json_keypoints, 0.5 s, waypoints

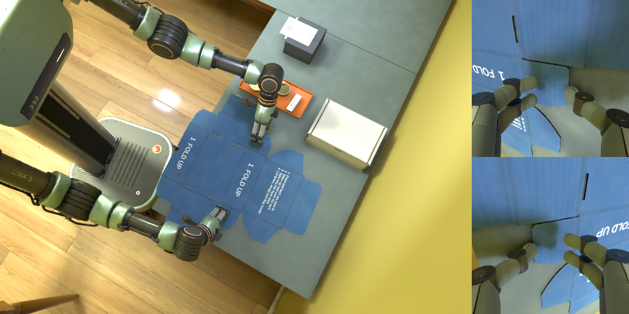R 619 -159 27, 17 42 -89, 3 90 43, 30, tips 0 -24 146, 12 23 147, -12 23 147. L 651 159 27, 8 -44 -89, 15 89 -43, 30, tips 0 24 145, 12 -23 147, -12 -23 146. Base. Camera 713 -256 1198, -10 26 -96, 94 34 -1
{"right": {"points": [598.3, -209.6, 134.0, 617.9, -181.8, 16.3, 619.5, -137.0, 37.6], "thumb": [0.0, -23.7, 145.5], "index": [11.5, 23.1, 146.6], "middle": [-11.5, 23.1, 146.6]}, "left": {"points": [641.3, 211.8, 134.0, 654.9, 180.9, 16.1, 647.2, 136.4, 37.5], "thumb": [0.0, 24.1, 145.3], "index": [11.5, -23.1, 146.6], "middle": [-11.5, -22.9, 146.2]}, "base": [0.0, 0.0, 0.000]}

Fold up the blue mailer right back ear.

{"right": {"points": [599.4, -200.9, 140.9, 618.5, -173.2, 22.9, 620.3, -127.1, 45.1], "thumb": [0.0, -25.7, 145.5], "index": [11.5, 22.8, 147.0], "middle": [-11.5, 22.8, 147.0]}, "left": {"points": [641.5, 203.6, 139.7, 654.3, 172.9, 21.5, 646.5, 126.8, 44.0], "thumb": [0.0, 25.7, 145.9], "index": [11.5, -23.2, 146.3], "middle": [-11.5, -23.2, 146.3]}, "base": [0.0, 0.5, 0.000]}
